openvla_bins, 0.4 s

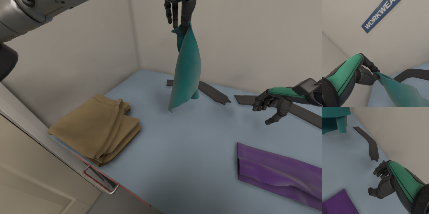R 352 25 423, -6 72 69, -5 -69 72, 46, tips 15 17 125, 21 77 126, 4 78 125, -13 77 121, -28 80 109. L 69 -234 350, 14 28 95, -18 95 -26, 0, tips 16 -38 125, 21 -52 126, 8 -50 125, -12 -47 122, -28 -49 109. Base. Head 8 30. Camera 1223, -3 -74 -67

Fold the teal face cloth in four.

119 123 121 129 123 157 88 128 134 127 128 123 127 128 124 127 128 123 128 128 124 128 126 128 128 129 153 149 0 128 128 128 128 128 128 128 128 128 128 128 128 128 128 128 128 128 128 128 128
